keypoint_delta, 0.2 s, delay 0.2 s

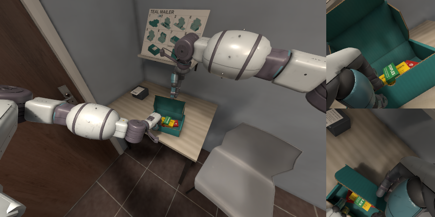R 57 370 501, -20 89 -41, 22 45 86, 35, tips 21 30 153, 30 85 155, 6 85 155. L -35 585 445, 13 94 30, -37 33 -87, 0, tips 21 -48 153, 29 -65 155, 5 -66 153. Base. Head 18 44. Camera 1426, 0 69 72, 100 0 0

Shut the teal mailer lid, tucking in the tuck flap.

R503507504502503509497492486t500504500i500492500m500492500 L499504500501501501501501501t505470487i500522490m501510494 B500500500
